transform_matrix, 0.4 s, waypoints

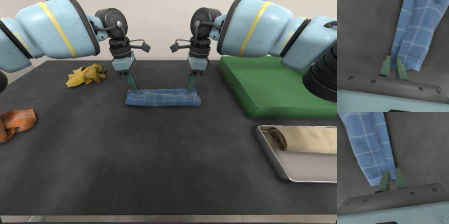R 645 -89 31, -7 10 -99, 100 -1 -8, 16. L 647 145 30, -6 -11 -99, -100 -1 6, 15. Base. Head 0 49. Camera 249 0 314, 66 0 -75, 0 -100 0
right matrix: 0.016 0.997 -0.074 0.645 0.995 -0.008 0.103 -0.089 0.102 -0.075 -0.992 0.031; gripper: 0.016
left matrix: 0.015 -0.998 -0.062 0.647 -0.994 -0.008 -0.110 0.145 0.110 0.063 -0.992 0.030; gripper: 0.015
base: 0.000 0.000 0.000
head: 0.002 0.850

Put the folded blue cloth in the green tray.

right matrix: 0.050 0.998 0.028 0.661 0.995 -0.052 0.088 -0.089 0.089 0.023 -0.996 0.037; gripper: 0.019
left matrix: 0.045 -0.998 0.037 0.663 -0.995 -0.048 -0.091 0.144 0.093 -0.033 -0.995 0.036; gripper: 0.020
head: 0.002 0.847
